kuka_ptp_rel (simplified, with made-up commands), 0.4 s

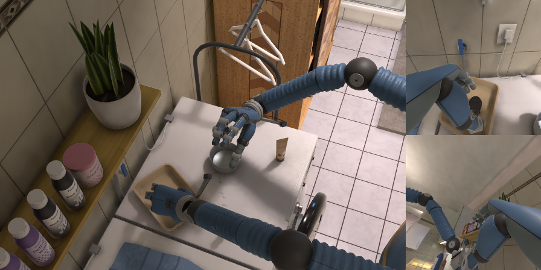R joints 104 8 18 58 -84 92 54, 795 26 336, 1 98 -20, 16 19 97, 152, tips 27 -14 197, 42 164 200, 11 164 200, -18 65 107. L joints 111 11 22 66 -39 -4 51, 964 144 93, 13 -48 -87, -97 -25 -1, 100, tips 26 -12 198, 42 -138 200, 11 -138 200, -19 -65 106. Torso joints 335. Camera 383 833 1728, 31 -49 -82, -89 -45 -7

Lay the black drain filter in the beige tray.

R: PTP_REL {A1 -0.19, A2 -0.08, A3 0.02, A4 -0.36, A5 0.02, A6 -0.03, A7 0.21}
R: GRIP(152.2)
L: PTP_REL {A1 10.19, A2 -0.31, A3 -5.38, A4 12.70, A5 2.00, A6 4.09, A7 2.29}
L: GRIP(125.8)
L: SET_thumb({thumb_x -0.2, thumb_y 10.9, thumb_z 0.1})
L: SET_index({index_x -0.4, index_y -10.9, index_z 0.2})
L: SET_middle({middle_x 0.2, middle_y -10.7, middle_z 0.0})
